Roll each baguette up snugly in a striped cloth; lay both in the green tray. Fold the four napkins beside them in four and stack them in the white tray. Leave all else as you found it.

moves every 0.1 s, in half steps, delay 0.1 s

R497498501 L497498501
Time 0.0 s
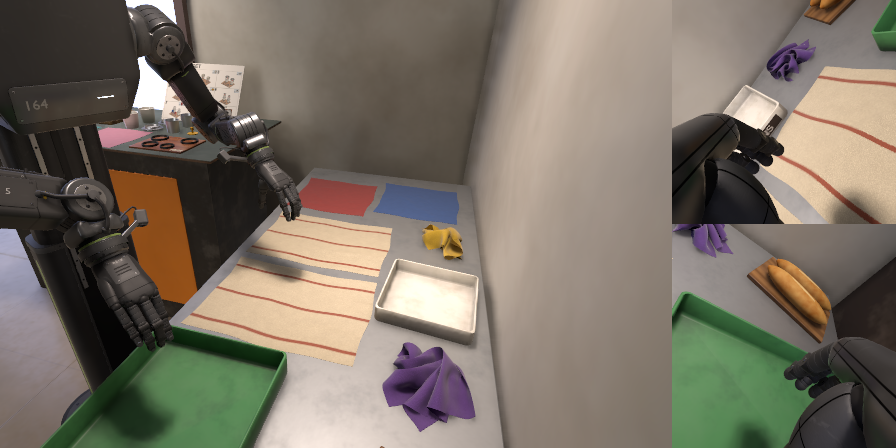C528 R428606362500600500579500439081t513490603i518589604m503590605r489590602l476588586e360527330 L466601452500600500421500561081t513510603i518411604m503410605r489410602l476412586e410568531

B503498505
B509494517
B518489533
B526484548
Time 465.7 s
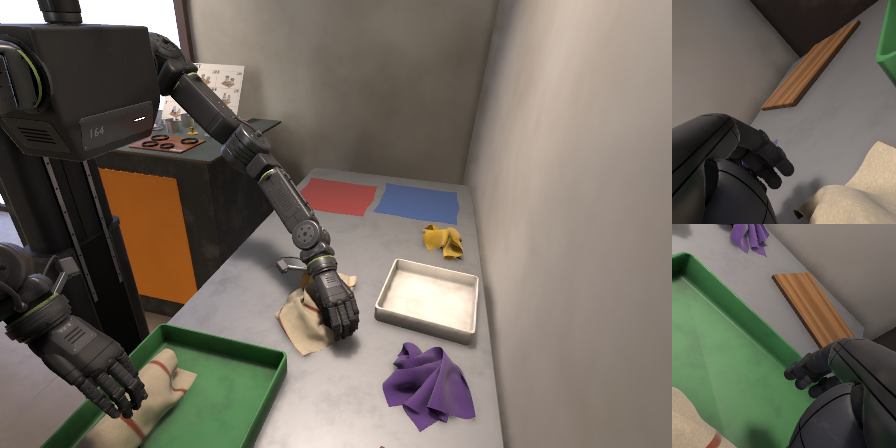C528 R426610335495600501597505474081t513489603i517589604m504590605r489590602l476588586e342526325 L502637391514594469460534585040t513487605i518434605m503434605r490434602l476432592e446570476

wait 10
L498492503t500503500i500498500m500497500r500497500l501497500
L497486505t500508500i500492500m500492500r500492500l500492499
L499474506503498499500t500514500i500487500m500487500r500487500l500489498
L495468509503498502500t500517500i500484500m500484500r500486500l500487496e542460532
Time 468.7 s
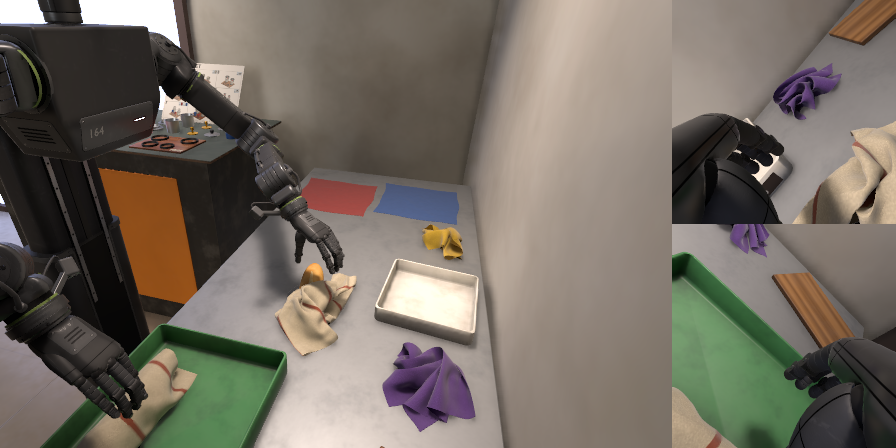C528 R426610335495600501597505474081t513489603i517589604m504590605r489590602l476588586e342526325 L491617422511599489418515555081t513511603i518411604m503411605r489410602l476412586e446575512

L474490571508464510500e496494535
L475490566508466510500
L477492558507470509500
L480494549507476509500
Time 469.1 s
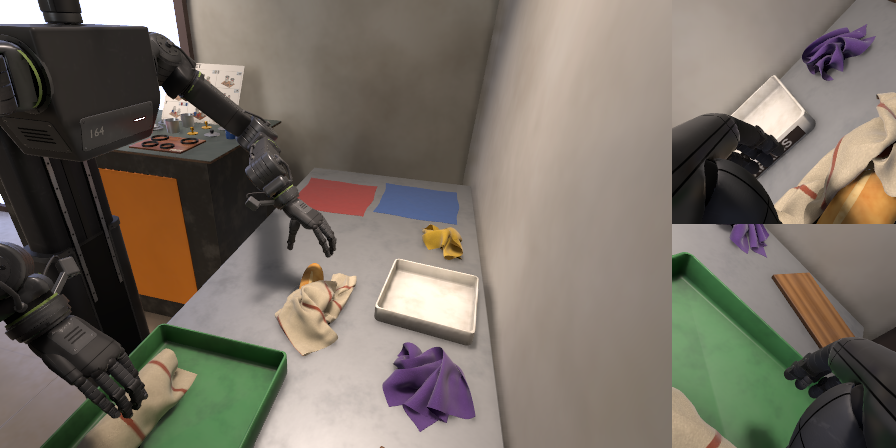C528 R426610335495600501597505474081t513489603i517589604m504590605r489590602l476588586e342526325 L487615434508600495407509537081t513511603i518411604m503411605r489410602l476412586e444574519

L485496538506482506500
L489498526504488505500
hold
L495500509
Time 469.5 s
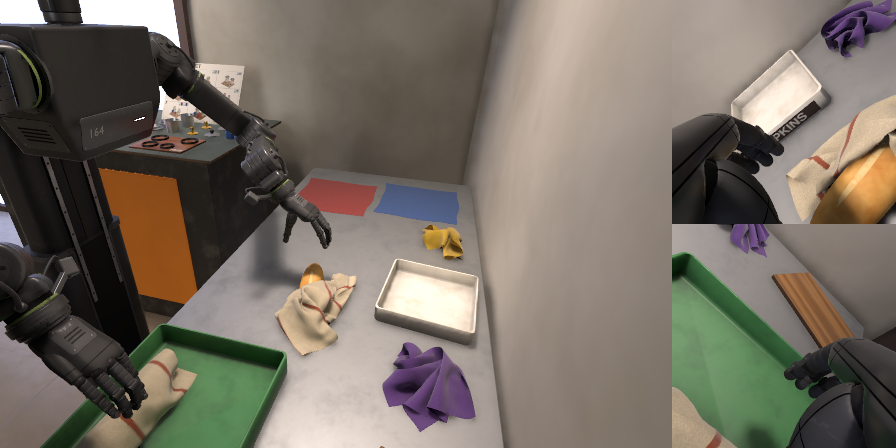C528 R426610335495600501597505474081t513489603i517589604m504590605r489590602l476588586e342526325 L485614440506600498404506527081t513511603i518411604m503411605r489410602l476412586e443575522

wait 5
L499500502
L501502503
hold
hold
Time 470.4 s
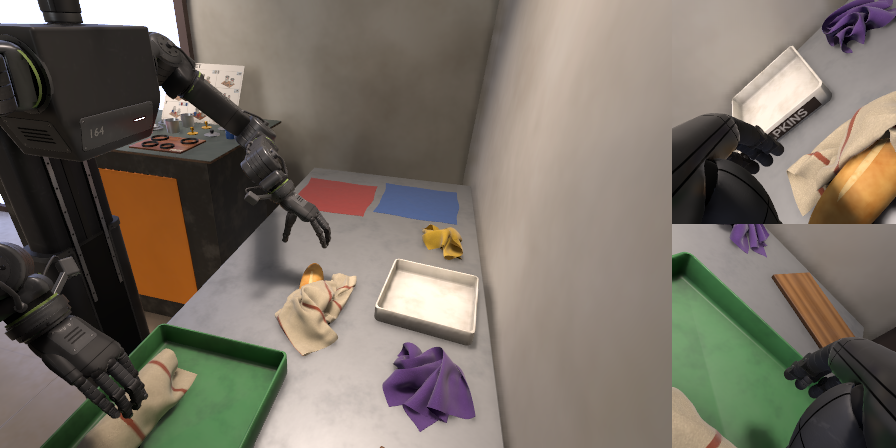C528 R426610335495600501597505474081t513489603i517589604m504590605r489590602l476588586e342526325 L485615440505600499404505526081t513511603i518411604m503411605r489410602l476412586e443575522

hold
R505500508500496500500t500507501i500498500m500497500r500498500l500498501 L499500502500498500500t500498501i500505502m500502500r500502500l500501501
R514500515500492500500t500513501i500493501m500491500r500492500l500494503 L500500500t500493501i500509501m500508500r500508500l500505503
R529502526498484499500t500516501i500488501m500487500r500489500l500492504 L503502499500496500500t500489501m500512500r500512500l500508504
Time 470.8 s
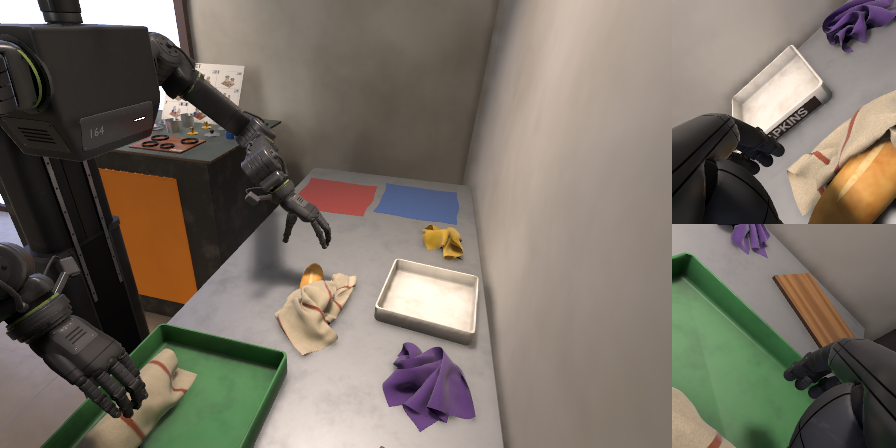C528 R426610335495600501597505475081t513493604i517587605m504588605r489588602l476586587e342526325 L485615440505600499404505526081t512510603i518414605m503412605r489411602l476413586e443575522

R543504537499478497500t500513500i500486500m500487500r500489500 L503504499500496500500t500490501m500505500r500505500l500504502
R559506549500470496500t500506500i500488500m500488500r500489500l501494503 L505504499500494500500i500503500m500504500r500504500l500503501
R571506556500466496500t500504500i500496500m500495500r500491500l501491502 L504506498499494502500t500500501i500504501m500501500l500502501
R577506562500462496500t500503500i500499500m499500500r500495500l500495502 L505506499501492503500t500506499i500502500m500502500r500501500e510496487
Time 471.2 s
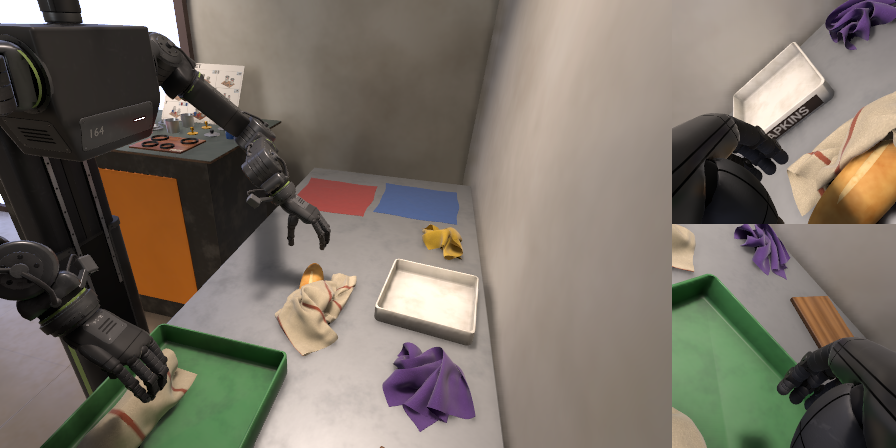C528 R434611341496600501599504488051t513507604i517571605m504572605r489574602l477578591e350527323 L486616440505600499403505523064t513498606i518422605m503421605r489420602l476420589e443575521

R579506563500460496500t500508500i500498500m499500500r500497500l500496500e598502495 L505506499501492503500t500500499r500501500e516490489
R578506565500460496500t500501500m500498500l499502499 L506506497502492501500t500493500i500503500m500502500e520482489
R579506563500460496500t500503500m500498500l500499499 L506506497500492500500t500501499i500499500m500501500e520480489
R579506563500460496500t500497500m500498500 L506506497500492500500t500502500i500499500e520480489
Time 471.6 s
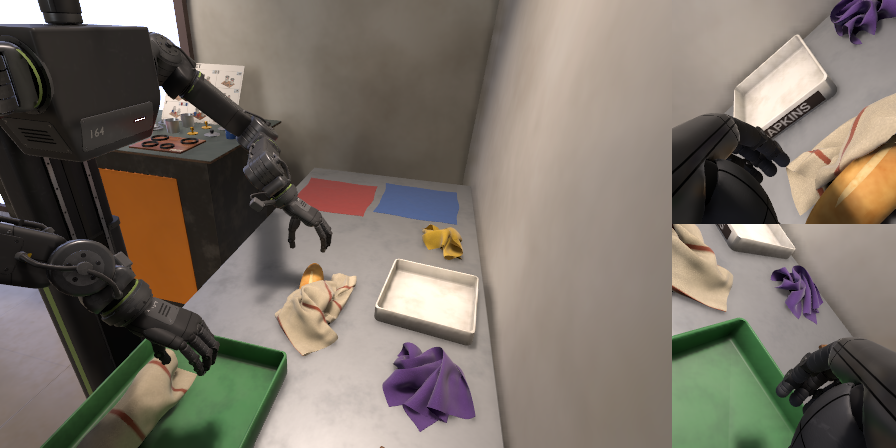C528 R447612351498600500599502511045t513512604i517569605m503571605r489570602l477572592e365528322 L487617439503600500402503519061t513497605i518424605m503423605r490422602l476421590e445574519

R579506563500460496500l500499500e601502518 L506506497499492502500t500501500e520482489
R578506565500460496500e598506523 L506506497499492502500t500499500e519484488
R578508565500460496500e597508529 L505508499499492502500e516486489
R577514566500460496500e594514534 L505510499500494500500
